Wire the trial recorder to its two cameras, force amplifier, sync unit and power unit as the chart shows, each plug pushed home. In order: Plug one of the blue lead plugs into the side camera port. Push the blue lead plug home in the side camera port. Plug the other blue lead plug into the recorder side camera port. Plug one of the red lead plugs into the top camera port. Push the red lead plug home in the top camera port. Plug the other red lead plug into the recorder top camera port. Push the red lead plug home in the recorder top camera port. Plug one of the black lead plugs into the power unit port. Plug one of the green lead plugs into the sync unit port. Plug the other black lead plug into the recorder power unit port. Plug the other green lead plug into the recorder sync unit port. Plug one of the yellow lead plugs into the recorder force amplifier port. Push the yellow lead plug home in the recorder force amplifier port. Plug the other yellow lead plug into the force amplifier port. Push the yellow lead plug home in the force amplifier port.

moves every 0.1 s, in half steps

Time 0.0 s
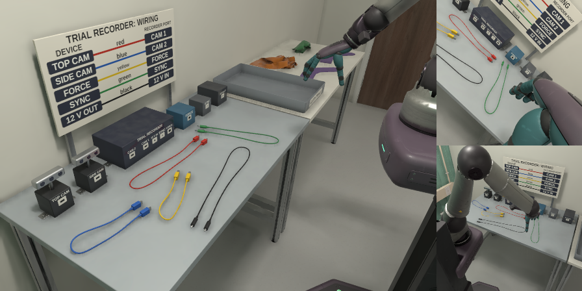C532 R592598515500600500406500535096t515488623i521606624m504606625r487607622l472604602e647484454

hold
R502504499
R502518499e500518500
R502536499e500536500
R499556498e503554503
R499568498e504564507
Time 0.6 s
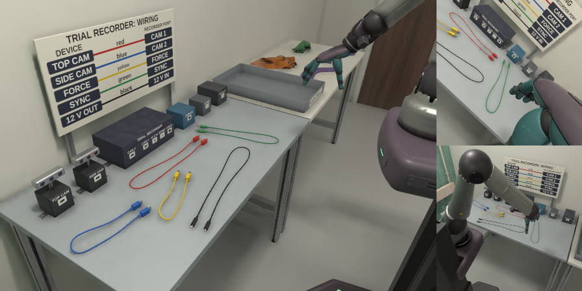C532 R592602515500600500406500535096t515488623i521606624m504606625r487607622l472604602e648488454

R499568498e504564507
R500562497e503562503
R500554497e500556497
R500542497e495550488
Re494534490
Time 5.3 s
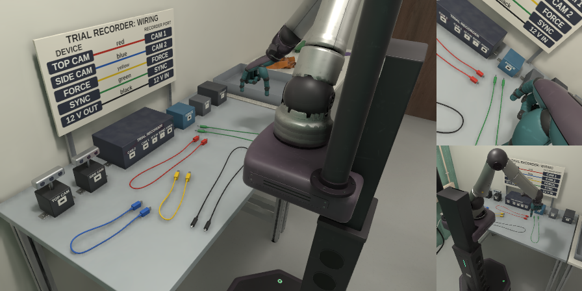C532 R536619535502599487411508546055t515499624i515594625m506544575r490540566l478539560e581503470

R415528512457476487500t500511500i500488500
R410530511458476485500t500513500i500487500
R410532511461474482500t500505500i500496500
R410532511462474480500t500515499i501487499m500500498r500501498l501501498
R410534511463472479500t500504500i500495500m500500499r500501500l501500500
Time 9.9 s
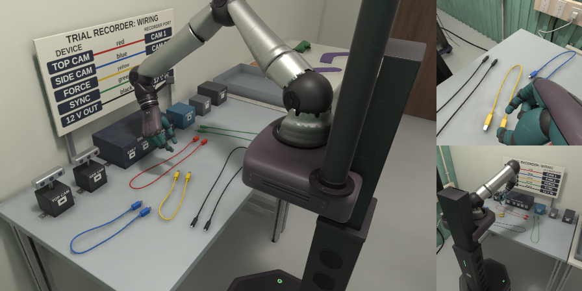C532 R466644476552585508487517402012t515527625i515567626m506543574r490540567l479539560e508541495

R453524415492450501500
R453522415492450501500
R453524415491450498500
R453524415491448498500
R453526415491450498500
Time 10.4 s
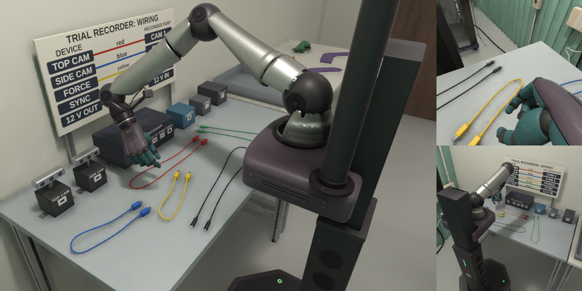C532 R456649460548585520521511403012t515527625i515567626m506543574r490540567l479539560e492550485

R454526416492450497500
R454528416492450497500
R456528417492448497500
R456530417491448495500
R456530417492450494500
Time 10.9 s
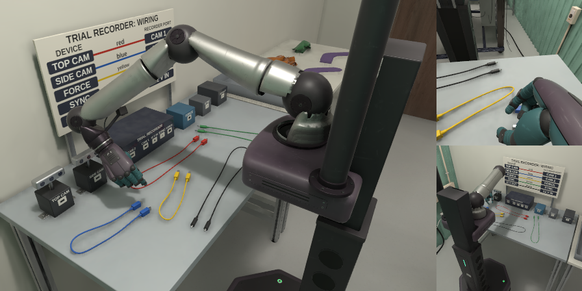C532 R446654444541586531553505415012t515527625i515567626m506543574r490540567l479539560e479561469

R457534418494450495500
R458536421495452493500
R465540432497464498500
R472540445497478498500
R483530466
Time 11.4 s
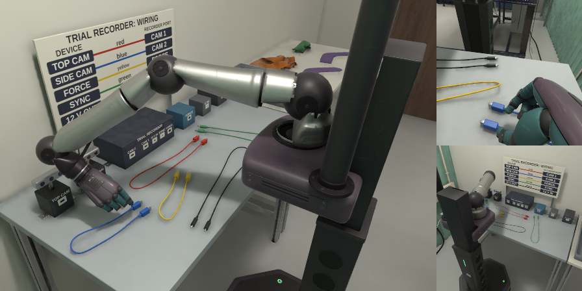C532 R438661430535586538574500433012t515527625i515567626m506543574r490540567l479539560e470575449

R492518484500496500500
R499506494
R501500498
hold
hold
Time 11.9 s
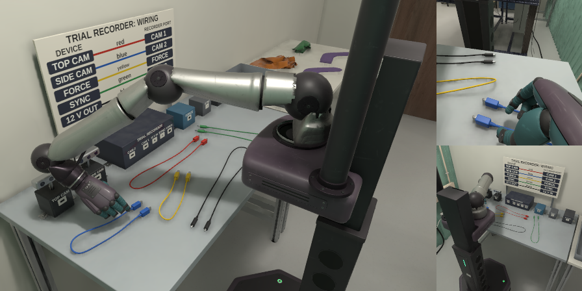C532 R436664428534586539575500434012t515527625i515567626m506543574r490540567l479539560e469578446

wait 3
R503498502
hold
hold
R513502513
R523504523
R531508532500502500500
R531512535e510494543
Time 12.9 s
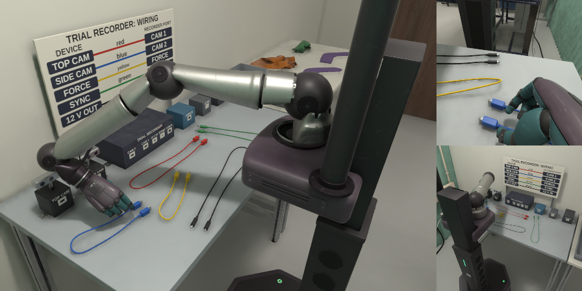C532 R439665431534586539575500434012t515527625i515567626m506543574r490540567l479539560e470577449

R529518531e506500538
R526526528500502500500
R520530520
R515530514
hold
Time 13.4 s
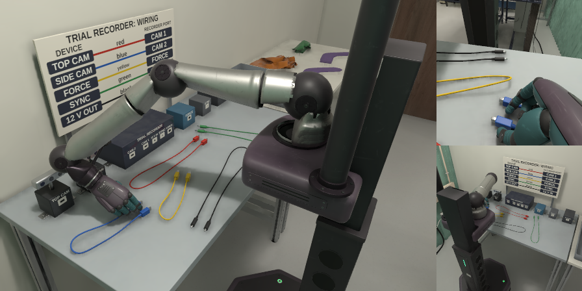C532 R443670436535585539575500433012t515527625i515567626m506543574r490540567l479539560e471578454

R505512504
hold
Rt500506500i501494500
hold
hold
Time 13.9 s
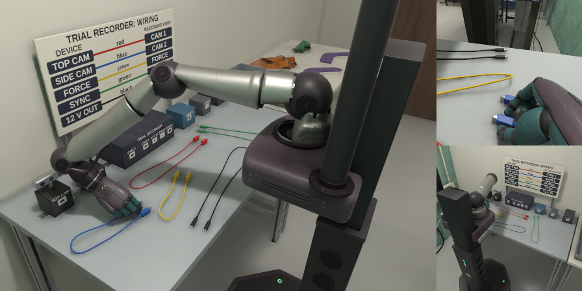C532 R443671436535585539574500433006t516531625i516561626m506543574r490540567l479539560e471579454

Rt499506500i500494500
Rt499505500i500495500
Rt499506500i501494500
Rt499505498i501495498r500500499l500500499
Rt500512496i502489496m500500498r500500497l500500498
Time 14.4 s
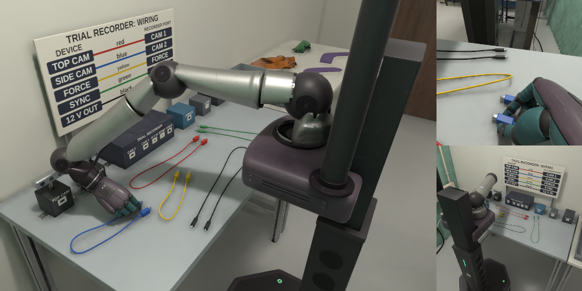C532 R443671436535585539575500433002t516533625i516558626m506543574r490540566l478539560e471579454

Rt501519492i503482492m500500497l501500497
Rt501520492i503482492m500500497r500500497
Rt500517494i502483494m500500497r500500497l501501497
Rt499511497i501489497m500500497r500500497
R503498500t499509497i501491497m500500497r500500497l500500498
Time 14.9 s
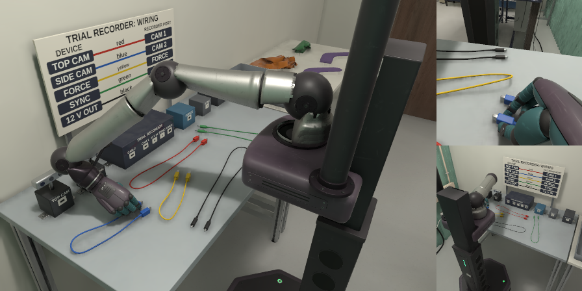C532 R443671436535585539574500433001t516534625i516557626m506544570r490540561l479540555e471579454

Rt500511497i502489496m500500497r500500497l500500498
Rt500514496i502487495m500500497l500500498
Rt500510497i502491497m500500497r500501497l500501498
Rt500511497i502490497m500500497l500501498
R503496500500500503500t500510497i502491497m500500497l500501498
R502486501502492507500r499501499
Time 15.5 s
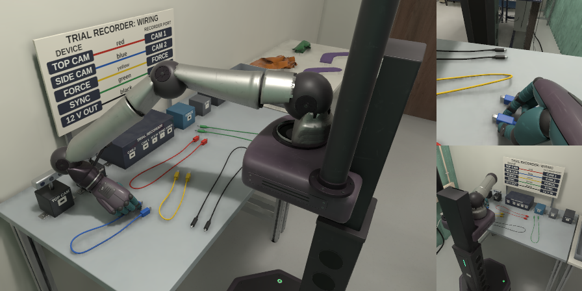C532 R443671436534586539575500433001t516534625i517558626m506544564r490541557l478541552e471579454

R502474504506484512500m500501498l500501499
R501466506510474520500
R499466504513468525500r500502499
R499470504512464530500
R498474506513462533500
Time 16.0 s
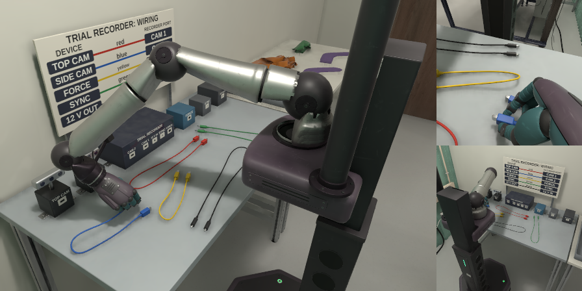C532 R442666437514586549584516449002t516534625i517558626m506545563r490543556l478542551e472567454

R497478508510462533500
R495480509508462535500
R495484509507462533500t502510497
R496484512506462535500
R495486513506462535500
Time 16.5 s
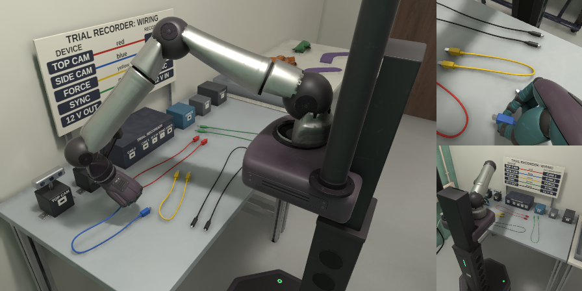C532 R439663439481582553588538473002t516534625i517558626m506545563r490543556l478542551e475552453

R495486513503462535500
R493488515500462536500
R493490515498462534500
R492490517497464536500e527450514
R492492517494464536500
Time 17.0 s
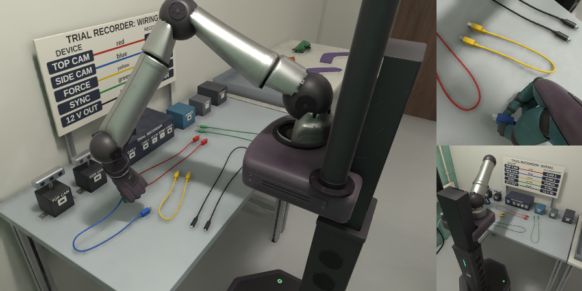C532 R436660442449574545581559494002t517534625i517558626m506545563r490543556l478542551e480540454

R492492517493464535500
R492494517490462535500
R491494518490462535500
R491496518488464534500
R490496520486464535500
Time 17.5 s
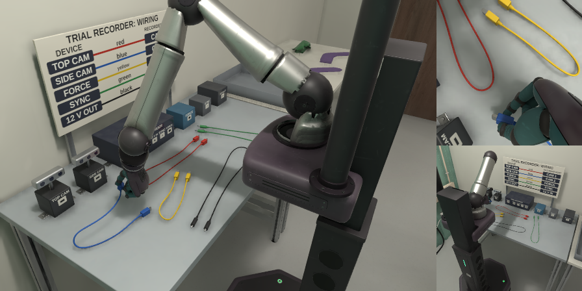C532 R432659444424560525564577508002t517534625i517558626m506545563r490543556l478542551e485532456

R490496520484464533500t501511497i501489496
R488498521483464532500
R490500520481462531500t501512496i501488495
R487502520478462528500t502515495i502486495
R485504519477462530500t502513496i502488496
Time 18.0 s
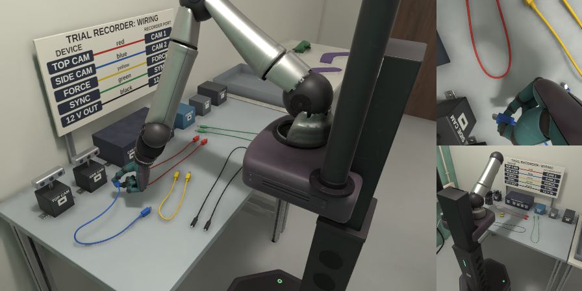C532 R429659447411545499544589511001t517535625i516557626m506545563r490543556l478542551e490532468

R481504521475464529500t502514495i502486495e578586670
R480504522474464530500t502516495i503484494e595606674
R475502526472464529500t501517494i503482493e605616658
R472502529471464528500t502519493i504480492e608618635
R469506529469466527500
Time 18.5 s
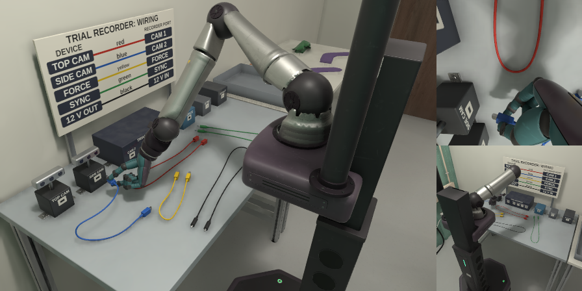C532 R424660450408526470526596502001t517535624i519557626m506545563r490543556l478542551e506550498

R468512531470468525500
R468518531477474520500i498480491
R471522528485482513500
R478518518t505516495i498482493
Rt505511497i502489497
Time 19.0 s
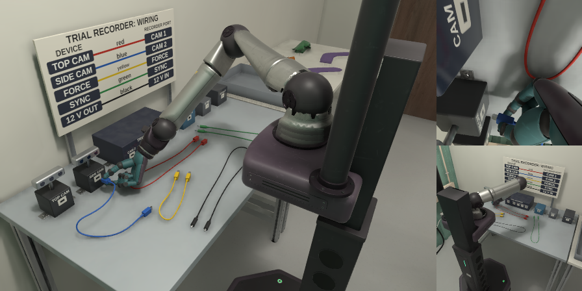C532 R419663455411511455517598492001t517535625i517557626m506545563r490543556l478542551e517567508

Rt503509497i501491497
Rt501509497
hold
hold
hold
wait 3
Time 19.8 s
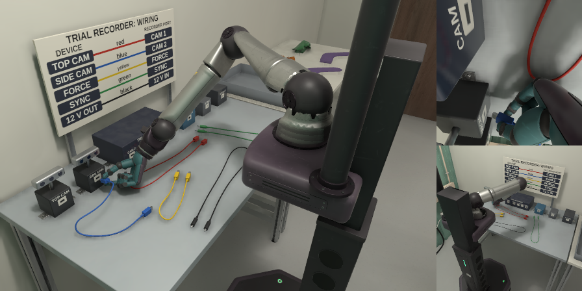C532 R418663455412511455517598492001t518535624i516558626m506545563r490543556l478542551e516568508

R498498503510496503500
R494498508522492504500
R490500510531490506500t499509498
R489500511532490507500
R492498507523492506500
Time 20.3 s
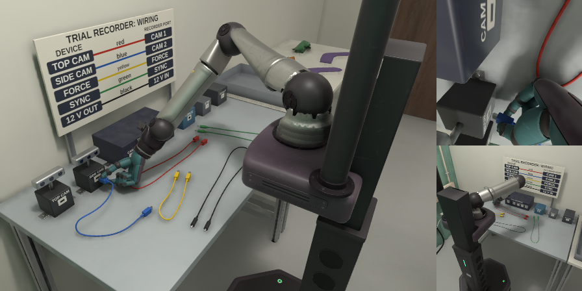C532 R417663456413515452513599507002t517534625i516557626m506545563r490543556l478542551e513565506

R496498505515496504500
hold
hold
hold
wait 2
R503500500490502500500
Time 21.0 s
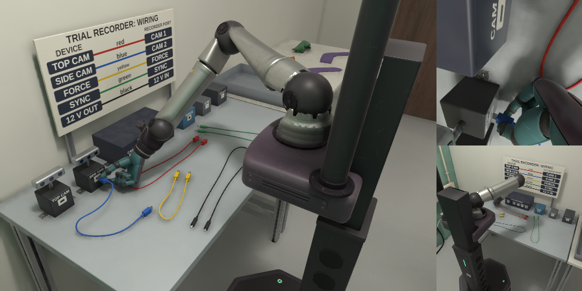C532 R416663457414516452512599512002t517534625i516557626m506545563r490543556l478542551e512564505

R503502500483502499500
hold
R503500500490500500500
hold
hold
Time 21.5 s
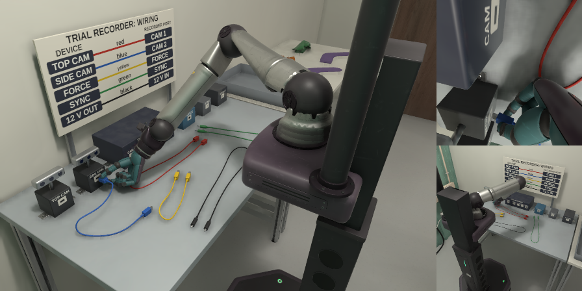C532 R417663457414513451513599504002t517534625i516557626m506545563r490543556l478542551e514567507

hold
hold
R500500500492500504500t499510497
R500500500485498506500e520530513
hold
hold
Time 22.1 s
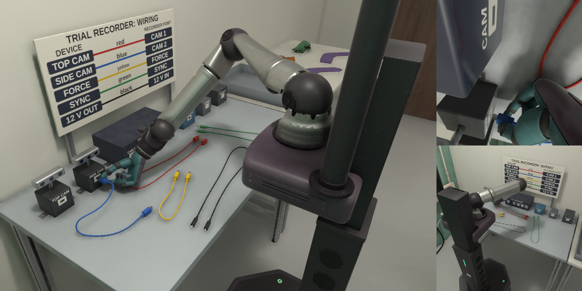C532 R416664457414509450511599498002t516534625i516558626m506545563r490543556l478542551e517570509

hold
R501498498499500502500
hold
hold
R500500500495502493500
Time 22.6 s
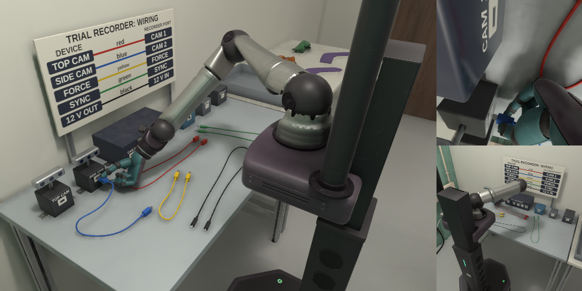C532 R416663457414507450510599497002t516534625i516558626m506545563r490543556l478542551e517571509

R499498502491502488500
R499498502491502488500
R498496503
R498498503
R496498505e488490493
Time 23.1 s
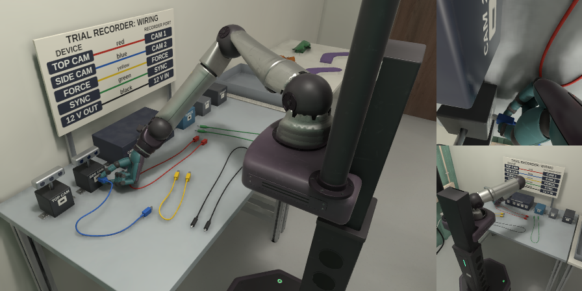C532 R416663457414510451515599493002t516534625i516558626m506545563r490543556l478542551e514567506

R495498503e486490492
R495498503e485490490
R495498503
Rt502511497i502488496
R498498503t503513496i503486495
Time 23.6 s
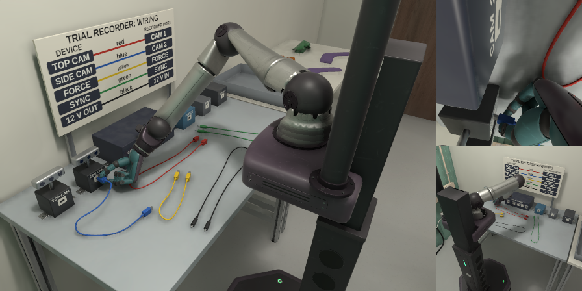C532 R415663458414510450516599493001t515535625i516558626m506545563r490543556l478542551e512565505

Rt503515495i503484494
Rt503516494i503482493
Rt503518494i503480492
Rt504522491i504476489
R496498505497500500500t505529487i506470484
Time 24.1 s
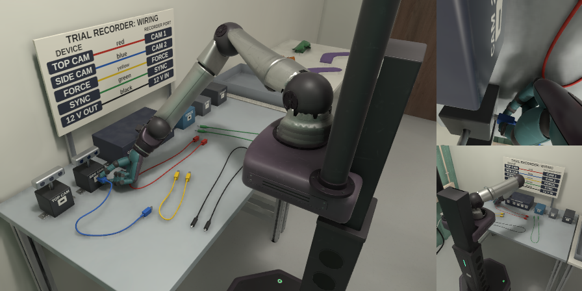C532 R415663458414510450516598493001t515536624i517558626m506545563r490543556l478542551e511565505

R493498505493500499500i505469483
R492498507491502498500t505530487i506469484
R489498507490502497500t506530486e481496488
R488498509e478492486
R487498507494500498500
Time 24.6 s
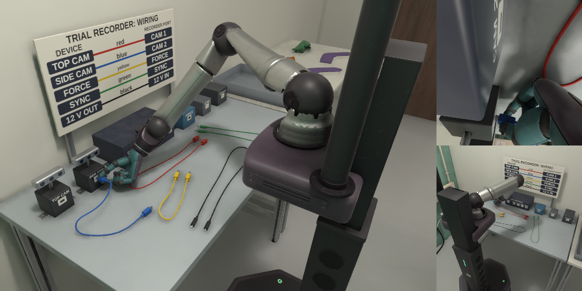C532 R414663458414509450517598487000t514536624i516557626m506545563r490543556l478542551e510564504

R488496509
hold
R492496507500502500500
hold
Rt509529487
R491496505
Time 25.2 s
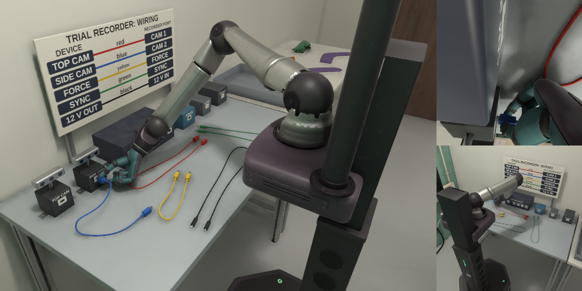C532 R414664458414509450518597486000t513537624i516558626m506545563r490543556l478542551e508563503

hold
R495498503t510528488i506470485
R499498502t508521492i505477490
R500498500t502507498i501492498
Rt500499500i500501500
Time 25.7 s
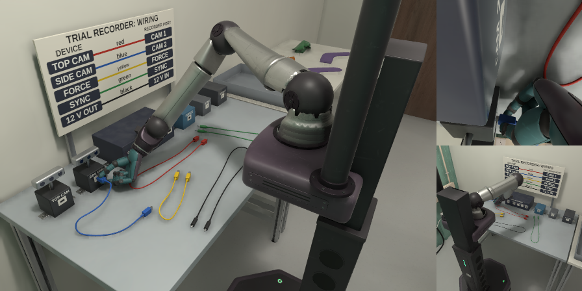C532 R414664458414509450518597486001t513536624i516558626m506545563r490543556l478542551e509564503

Rt500497500i500503500
Rt500495500i499505500
Rt501491500i499508499m500499505r500498503l501498502
Rt501493500m500499504r500497504l500499502
Rt502496500i500503499m500499508r500498506l501498506
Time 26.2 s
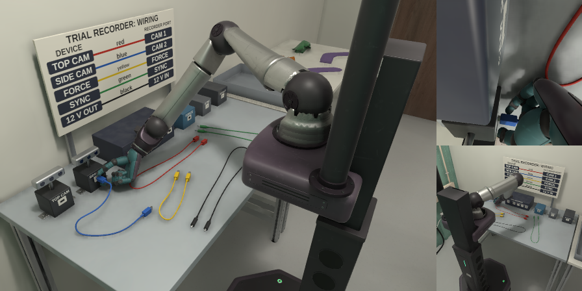C532 R414663458414509450518597486013t514527624i515567625m506544567r490541559l478541553e509564503

Rm500500504l500499503
Ri500499500m500501504r500500503l501498504
R503498500501500498500m500500502r500500502l500499503
R507498495515498494500m500500502r500500502
R512496491529496489500m500500502r500500502
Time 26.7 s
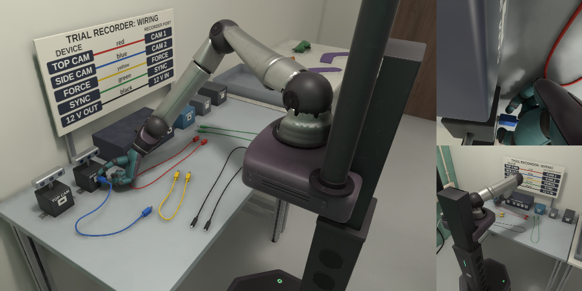C532 R414664458414512450519598489013t515527624i515567625m507543572r490540564l478539558e508562503

R517496485540496485500m500500502r500500502l500500501
R517496485545496482500
R518494484548496481500m500500502
R518494484548496481500
R518494484548496481500
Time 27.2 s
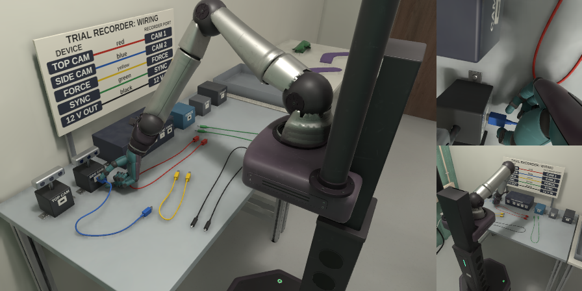C532 R417664455419536454530593519013t515527624i515567625m507543574r490540566l478539559e497546488

R517494485548496481500
R511494489548496481500
R506492492548498481500
R501490496548498484500
R498488496548498484500
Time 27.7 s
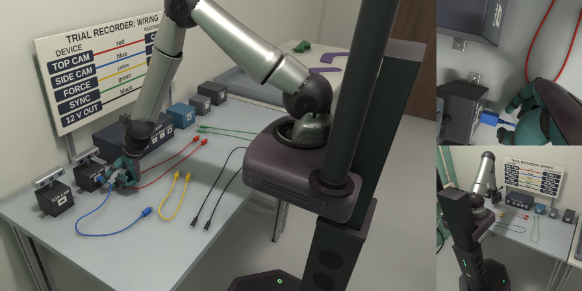C532 R420665454425556466540580545013t515527624i515567625m507543574r490540566l478539559e483533452

R495488496548496484500
R495488496548496481500
R494488495549496483500
R497490495549496483500
R495490493549496483500
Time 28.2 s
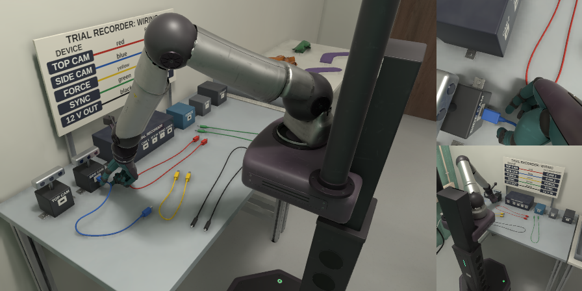C532 R419664454434574486547555570013t515527624i515567625m507543574r490540566l478539559e480541405

R497492495546496483500
R497492495534498489500
R500494497522500494500
hold
Rt500505500i500496500
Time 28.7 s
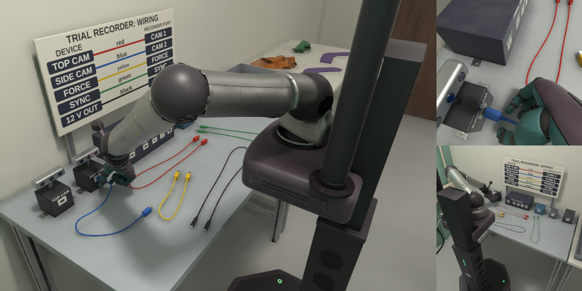C532 R419663453439579500549538579013t515527624i515567625m507543574r490540566l478539559e486556382

hold
Ri500495500
Rt500504500i500495500
Rt500504500i500495500
Rt500504500i501495500
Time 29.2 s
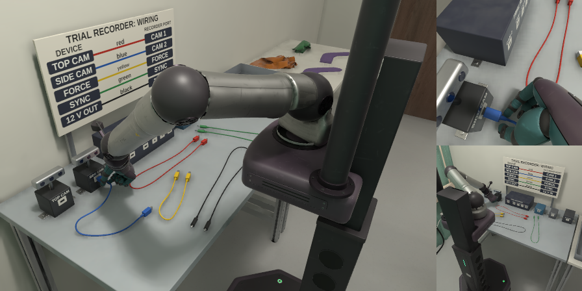C532 R419663453439579500549537579002t515534624i516559625m507544575r490540566l478539559e486557381

Rt500504500i501495500
Rt500504500i501495500
Rt500504500i500495500
Rt500504500i500495500
Rt501504499i501495498m500500499
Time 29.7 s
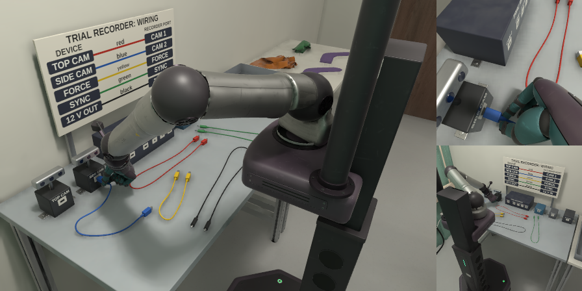C532 R419664453439579500549537579000t515537625i516555626m507544575r490540566l478539559e486557381

Rt501513496i502486495m500500497r500500498l501501498
R500498500t502519493i504481492r500500497l501501497
R498496503m500500497
R493494505t502518493i504481492m500500497r500500497l501500497
R491492508m500500497r500500497
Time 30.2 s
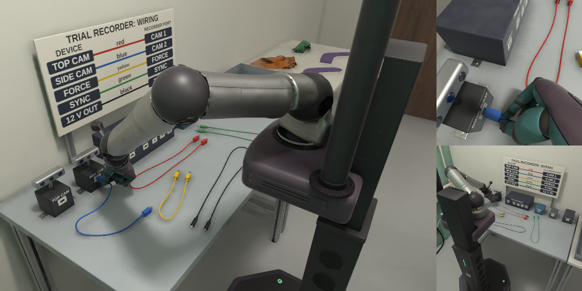C532 R419663453440580500549537579000t515540624i516553626m507544570r490540562l479539556e486557381

R488494509t502521492i504478491m500500497l500500498
R485494509t503523490i505476489m500500497r500500497l500500498
R483496509t503525489i505473487m500500497l500500498
R480496510t504528487i506470485m500500497r500501497l500501498
R479496511m500500497l500501498
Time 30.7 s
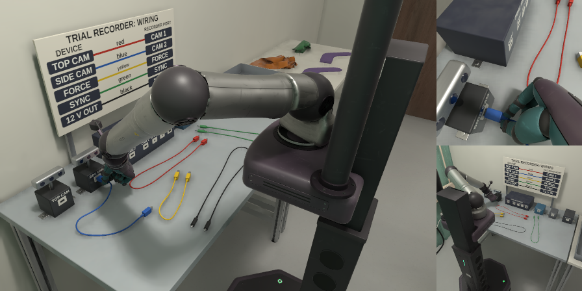C532 R418663454440580500549537579000t514541624i516553626m507544566r490541558l479540553e485557382

R477494513m500500497
R481496511m500501498r500501499l500501499
R480494510
hold
Rr499501499
hold
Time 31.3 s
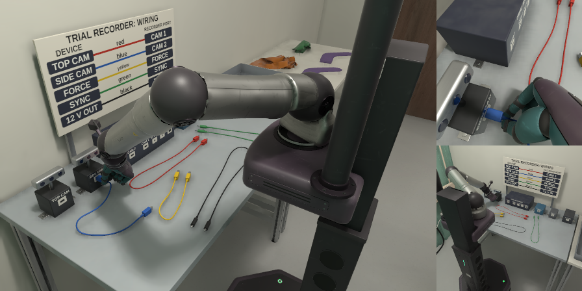C532 R417663454441580500550537579000t513542623i516554626m507545563r490542556l478541551e485558383

hold
R488494506t505521491i505474488r500501499l500501500
R493496502t504517493i504478490
R497498500t504515494i503481492
R500500500500498503500t504513495i503483493
R500498500t503511496i501485494
